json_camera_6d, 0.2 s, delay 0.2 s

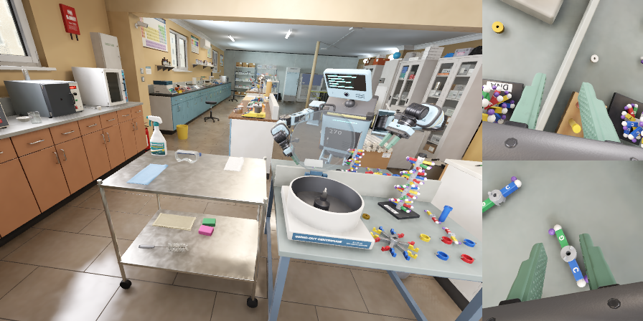R 380 8 1352, 59 80 11, -31 35 -88, 36. L 754 -79 1052, -55 79 29, -11 -40 91, 36. Base. Camera 618, 6 -92 -40
{"right": {"position": [0.380, 0.008, 1.352], "rotation": [0.743, -0.490, -0.455, -0.310, 0.351, -0.884], "gripper": 0.036}, "left": {"position": [0.754, -0.079, 1.052], "rotation": [-0.831, -0.464, -0.307, -0.110, -0.405, 0.908], "gripper": 0.036}, "base": [0.000, 0.000, 0.000]}

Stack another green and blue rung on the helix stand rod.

{"right": {"position": [0.382, 0.019, 1.357], "rotation": [0.742, -0.491, -0.457, -0.310, 0.352, -0.883], "gripper": 0.036}, "left": {"position": [0.754, -0.079, 1.052], "rotation": [-0.831, -0.463, -0.307, -0.109, -0.406, 0.907], "gripper": 0.036}, "base": [0.000, 0.000, 0.000]}
